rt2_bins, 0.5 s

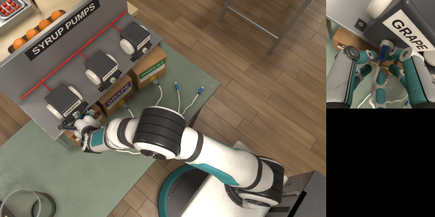R 708 171 275, 66 -20 -72, -33 -94 -4, 35, tips 0 -26 146, 24 -8 147, 15 20 146, -15 21 147, -25 -8 147. Base. Camera 244 256 1321, 21 -31 -93, -77 -64 4

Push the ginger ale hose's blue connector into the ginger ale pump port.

0 122 129 136 128 128 128 198 128 128 128 128 128 128 128 128 128 128 128 128 128 128 128 128 128 128
